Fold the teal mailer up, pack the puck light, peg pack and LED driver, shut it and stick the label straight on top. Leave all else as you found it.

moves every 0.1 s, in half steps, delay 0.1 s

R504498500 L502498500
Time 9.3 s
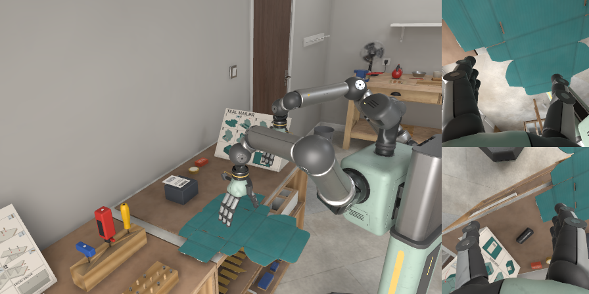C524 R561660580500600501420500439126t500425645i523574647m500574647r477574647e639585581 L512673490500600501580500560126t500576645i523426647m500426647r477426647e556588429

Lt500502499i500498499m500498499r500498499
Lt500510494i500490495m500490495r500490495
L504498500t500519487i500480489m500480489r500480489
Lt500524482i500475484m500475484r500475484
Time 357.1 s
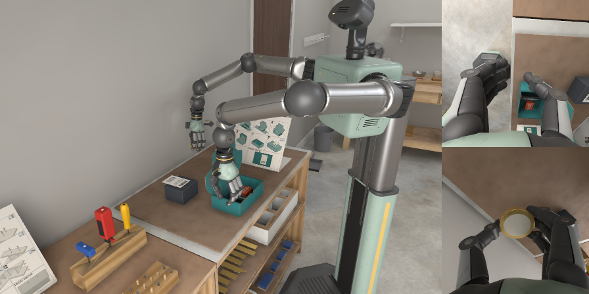C524 R460663632489599494547500412045t500471644i523527646m500534647r477521646e535564657 L498658492500600500417500555028t500524645i523478647m500478647r477478647e554558450

R548410441500486498500e516458510
R556428424500486498500e508462500
R561434411500486498500
R564438408500486498500
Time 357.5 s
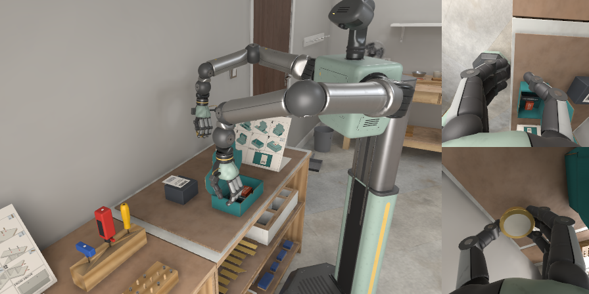C524 R470644621490599493556500417045t500471644i523527646m500534647r477521646e540555661 L498658492500600500417500555028t500524645i523478647m500478647r477478647e554558450

R564440406500486500500e496460481
R563450403498486500500e490454469
R563462401498486498500e484464464
R564478397500486498500e475476456
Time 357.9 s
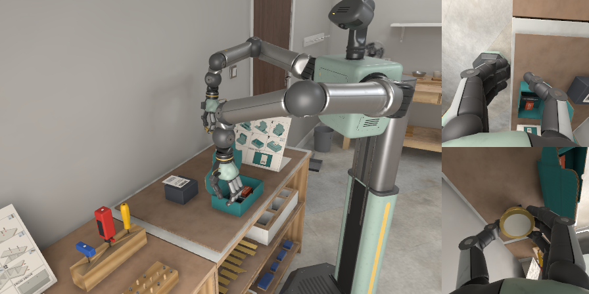C524 R485631598490599492565500424045t500471644i523527646m500534647r477521646e540545657 L498658492500600500417500555028t500524645i523478647m500478647r477478647e554558450

R565490392500486498500e469480446
R564498389498486498500
R564498389498486500500
R565498394498486500500
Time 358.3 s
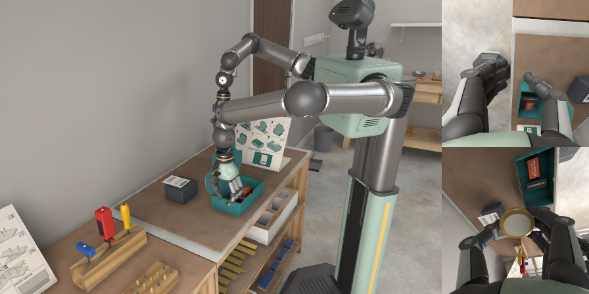C524 R497629577492599491572500431045t500471644i523527646m500534647r477521646e535542648 L498658492500600500417500555028t500524645i523478647m500478647r477478647e554558450

R562506395500486500500e466488421
R541538417500488500500e466508425
R520574437498486500500e465536437
R502598453498486500500
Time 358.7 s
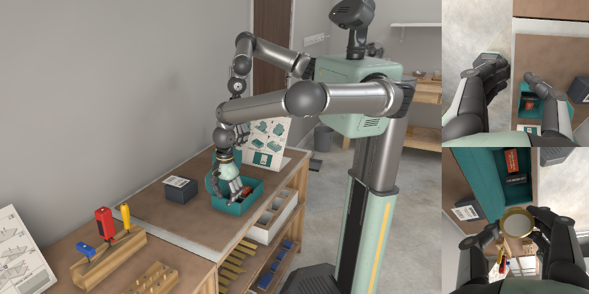C524 R509633556492599491579501438045t500471644i523527646m500534647r477521646e527541631 L499658492500600500417500555028t500524645i523478647m500478647r477478647e554558450

R496612464498488500500i500488497m500480495
R494618480498492500500
R493618496
R490620506
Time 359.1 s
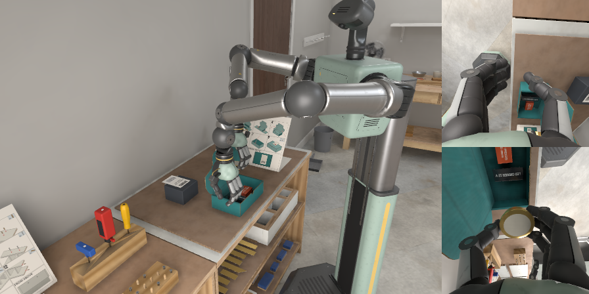C524 R508656547494599490584500445045t500471644i523527646m500534646r477521646e521554621 L498658492500600500417500555028t500524645i523478647m500478647r477478647e554558450

R492614510
R494568509
R499522506
hold
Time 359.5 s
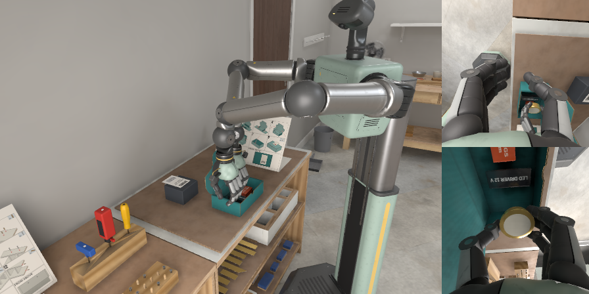C524 R506679548494599490584499446045t500471644i523527646m500534646r477520646e518569618 L498658492500600500417500555028t500524645i523478647m500478647r477478647e554558450

hold
hold
hold
R502498502
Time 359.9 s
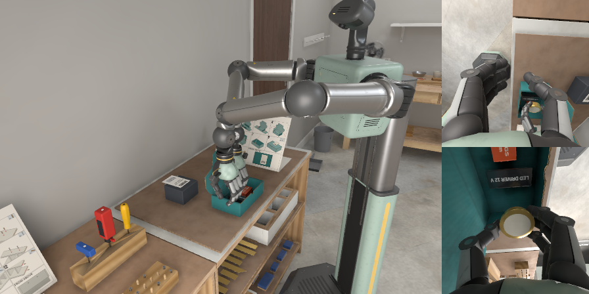C524 R506679548494599490584500446045t500471644i523527646m500534646r477520646e519569618 L498658492500600500417500555028t500524645i523478647m500478647r477478647e554558450

R501498504
hold
hold
hold
R497518503
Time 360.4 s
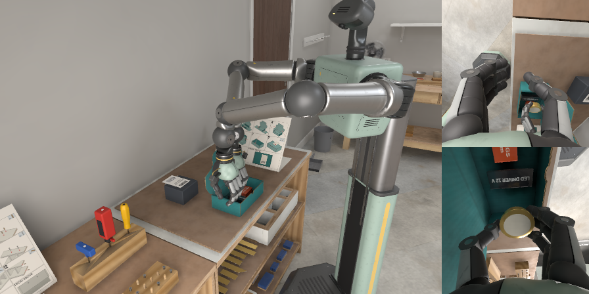C524 R506679549494599490584500446045t500471644i523527646m500534646r477520646e519569619 L498658492500600500417500555028t500524645i523478647m500478647r477478647e554558450

R492538507
R492548508
R492550507
R499554504
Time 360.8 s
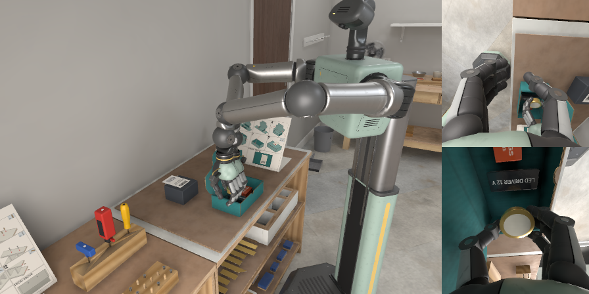C524 R504686550494599490584500446045t500471644i523527646m500534646r477520646e519574618 L498658492500600500417500555028t500524645i523478647m500478647r477478647e554558450

R504554501e500532482
R502544498
R500534500
R502528502
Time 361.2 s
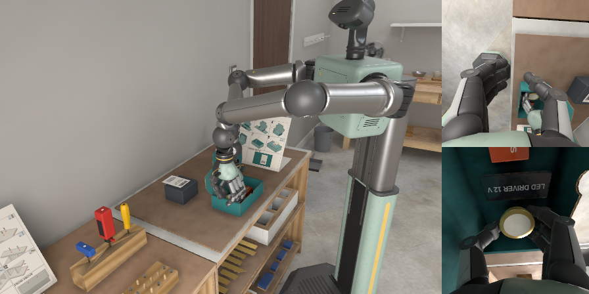C524 R504698550494599490584500446045t500471644i523527646m500534646r477520646e519581615 L498658492500600500417500555028t500524645i523478647m500478647r477478647e554558450

R502520500
R504510501
hold
hold
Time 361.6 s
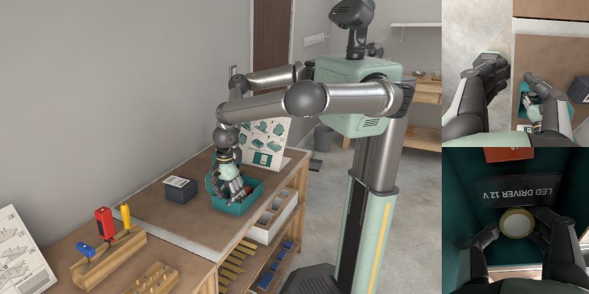C524 R503703550494599490584500446045t500471644i523527646m500534646r477520646e519584614 L498658492500600500417500555028t500524645i523478647m500478647r477478647e554558450

hold
hold
R502498498
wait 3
Rt500512497i500494499m500489498r500494498 L543472491511470498500
R504498499t500499500i500499500m500499500r500499500 L582444481519442498500
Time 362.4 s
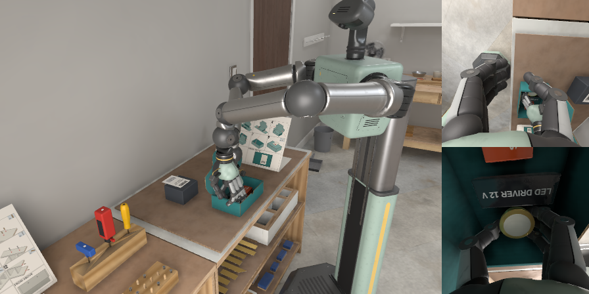C524 R504703550494599490584500446045t500471644i523527646m500534646r477520646e519584614 L499657492500600501415500553028t500524645i523478647m500478647r477478647e554558450

Ri500501500m500501500r500501500 L596434472523432499500e583478396
L600434473523430497500e596474399
Rt500501500i500502500m500501500r500501500 L601434477524430495500e605490405
R502496502t500500499m500501500r500501500 L592438484524436495500e604506419
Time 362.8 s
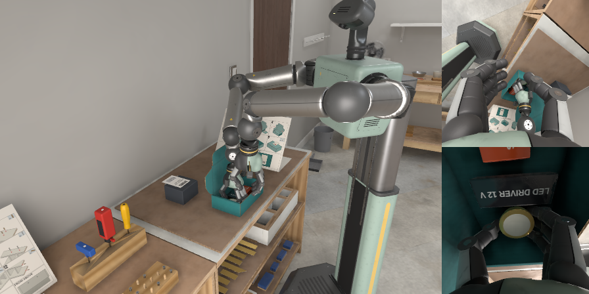C524 R504702550494599490584500446050t500468644i523528646m500535646r477522646e519584614 L520643486497598517400496504028t500524645i523478647m500478647r477478647e572554428

R502484502t500496500i500505500m500505500r500506500 L557460490515458495500e568506452
R502470500t500491500i500511500m500509500r500515500
R500450502t500489501i500513500r500519500
R502430502t500493501i500508501m500504500r500513500 L499500504
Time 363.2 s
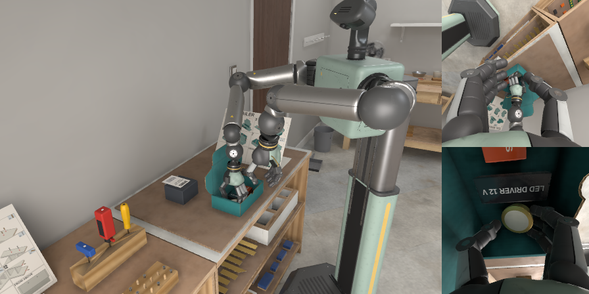C524 R505698550493599490584500446060t500463644i523535646m500541647r477531646e519582615 L529637484493597525402499479029t500524645i523478647m500478647r477478647e587555416

R508410500t500497500i500503500m500499500r500506500e498442516
R518394500500498500500i500499500e500432516 Le498498502
R533392516498484502500m500497500e509430541
R546394533496466501500m500497500e518432566
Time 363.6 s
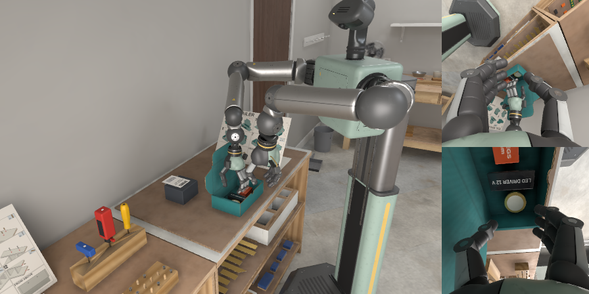C524 R507677550493599489585500448066t500459645i523540646m500542647r477540646e519570620 L529637484494597525402499479029t500524645i523478647m500478647r477478647e587554416

R552402551494456501500e530438587
R556406562491450502500e542444597
R561406567489446502500e556452609
R560406563490446500500
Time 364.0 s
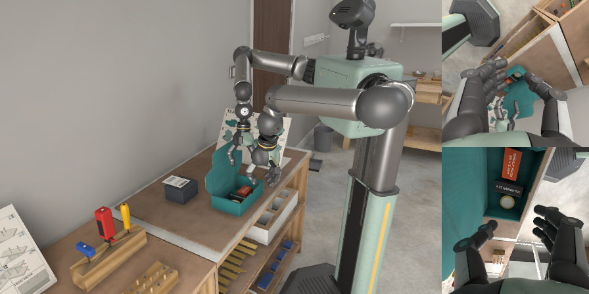C524 R519656561496598481598500479063t500459644i523540646m500540647r477540646e526556638 L529637485494597525402499479029t500524645i523478647m500478647r477478647e587554416

R562404563492446500500
R557414558491450502500
R537446537496468501500
hold
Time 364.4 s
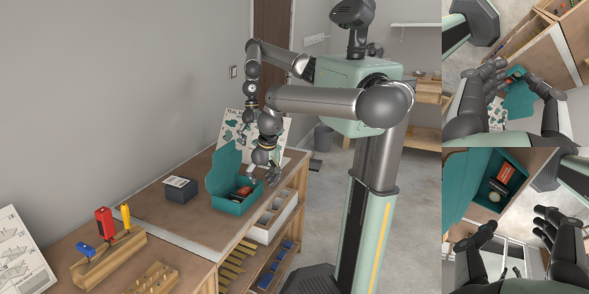C524 R531637573502597474599502516063t500459644i523540646m500540647r477540646e541549660 L529637485494597525402499479029t500524645i523478647m500478647r477478647e587554416

R500498498500498498500
hold
R502500500
hold
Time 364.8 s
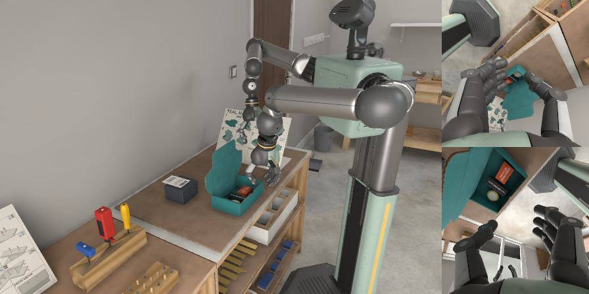C524 R531636573504597475598501518063t500459644i523540646m500540647r477540646e543549662 L529637484494597525402500479029t500524645i523478647m500478647r477478647e586554416

L506494501
L505494503
L503496503
L502498500
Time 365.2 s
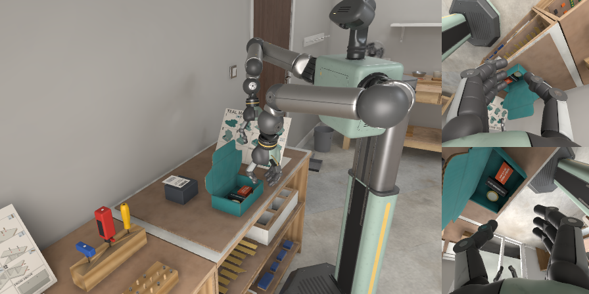C524 R532636574504597475598501518063t500459644i523540646m500540647r477540646e543549662 L530636485494597525402499479029t500524645i523478647m500478647r477478647e587554416

hold
hold
hold
B500503494
B500509484
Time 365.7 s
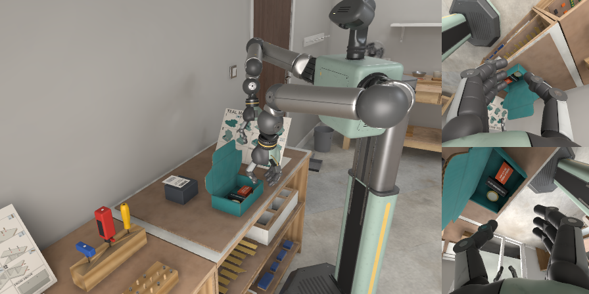C524 R532637574504597475598501518063t500459644i523540646m500540647r477540646e543549662 L529636485494597525402499479029t500524645i523478647m500478647r477478647e587554416

B501516472
B501522462
B501527453
B502531444
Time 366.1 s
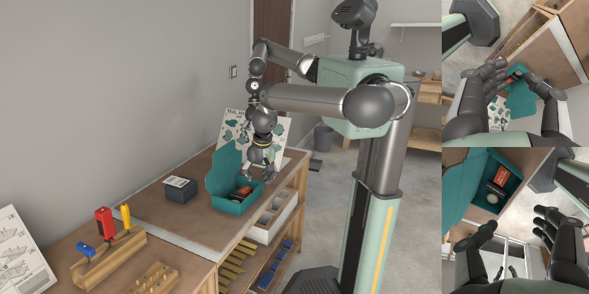C524 R535637576502597474599501510063t500459644i523540646m500540647r477540646e553549663 L525636488496597525401499487029t500524645i523478647m500478647r477478647e577554414

B502535437
B503539430
B503540426
B504541423
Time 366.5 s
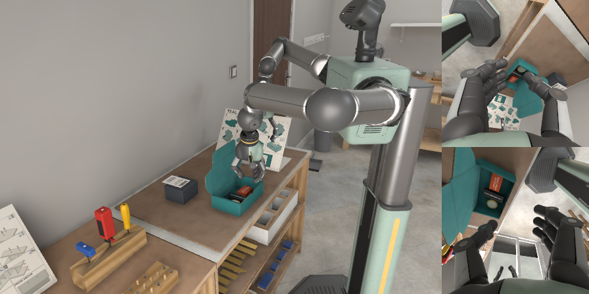C524 R543637579497597474600501491063t500459644i523540646m500540647r477540646e578549661 L517636494501597526400499506029t500524645i523478647m500478647r477478647e554554412

B503542424
B503542426
B503540427
B503538430
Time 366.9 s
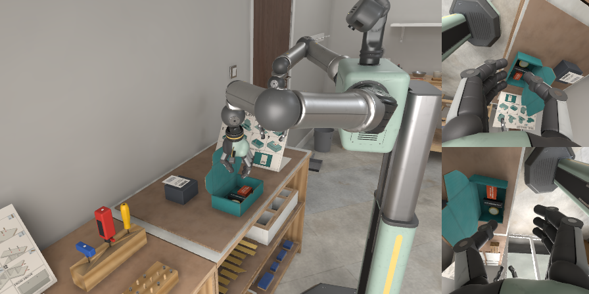C524 R554637581491597476595501469063t500459644i523540646m500540647r477540646e606549653 L509636504507597525404499529029t500524645i523478647m500478647r477478647e526554417

B503535437
B502530445
B501525453
B501521462
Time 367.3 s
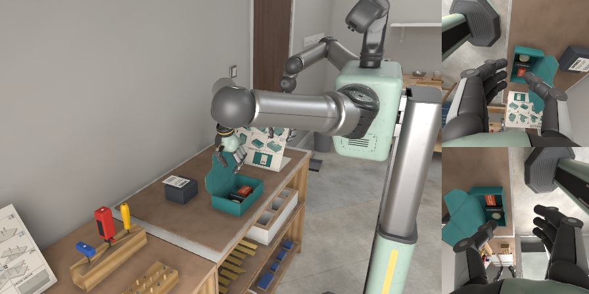C524 R563636580486597478587501451063t500459644i523540646m500540647r477540646e629549641 L504636514512597523412499547029t500524645i523478647m500478647r477478647e504554425

B501515475
B500508485
hold
hold
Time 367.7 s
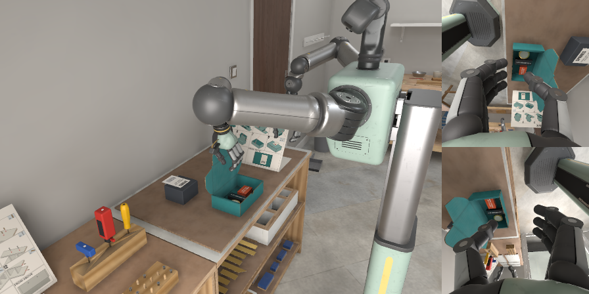C524 R567636580485597480582501443063t500459644i523540646m500540647r477540646e638549635 L502636519514597522416499555029t500524645i523478647m500478647r477478647e494554430

hold
hold
R501498497
hold
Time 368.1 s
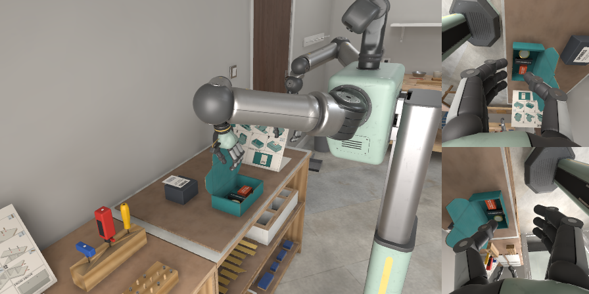C524 R567637580484597479582501443063t500459644i523540646m500540647r477540646e638549635 L503636519514597522416499555029t500524645i523478647m500478647r477478647e494554430

hold
hold
hold
R502502499 L502502499
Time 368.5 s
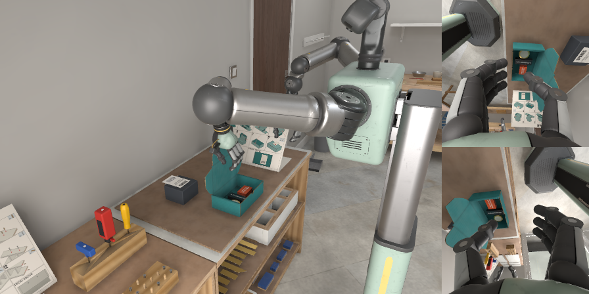C524 R567636580485597480582501443063t500459644i523540646m500540647r477540646e638549635 L502636519514597522416499555029t500524645i523478647m500478647r477478647e494554430

R502514499e497514499 L502512499e499514503
R502530499e497532499 L502530499e499532503
R502542499e498544501 L502542499e499544503
R502548499e496548500 L502548499e498548504
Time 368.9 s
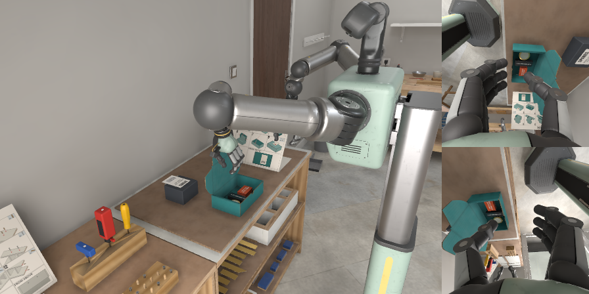C524 R567641580485597480582501443063t500459644i523540646m500540647r477540646e638552635 L503641519514597522416499555029t500524645i523478647m500478647r477478647e494558430

R502548499e496546500 L502548499e498546504
R502538499e497540499 L502538499e499540503
R503524498e500534500 L503524498e501534502
Re499520498 L502510496
